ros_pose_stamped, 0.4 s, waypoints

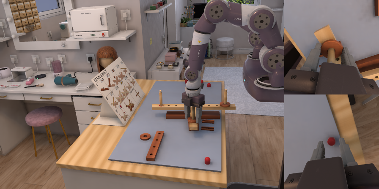R 484 -485 64, 25 -5 -97, -18 -98 1, 37. L 376 174 95, 0 1 -100, 87 -50 0, 50. Base. Camera 269 1273 703, 28 -88 -40, -96 -26 -8
right_pose: {position: {x: 0.4837, y: -0.4847, z: 0.0636}, orientation: {x: 0.988, y: -0.087, z: 0.126, w: 0.015}}
right_gripper: {position: 0.0374}
left_pose: {position: {x: 0.3764, y: 0.1737, z: 0.0946}, orientation: {x: -0.866, y: -0.500, z: -0.001, w: 0.003}}
left_gripper: {position: 0.0504}
base: {forward: 0.0000, left: 0.0000, turn_left: 0.000}

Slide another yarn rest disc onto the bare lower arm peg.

right_pose: {position: {x: 0.4839, y: -0.4848, z: 0.0634}, orientation: {x: 0.988, y: -0.087, z: 0.126, w: 0.015}}
left_pose: {position: {x: 0.3767, y: 0.1741, z: 0.0951}, orientation: {x: -0.866, y: -0.500, z: -0.001, w: 0.003}}
left_gripper: {position: 0.0633}
base: {forward: 0.0001, left: 0.0001, turn_left: 0.001}
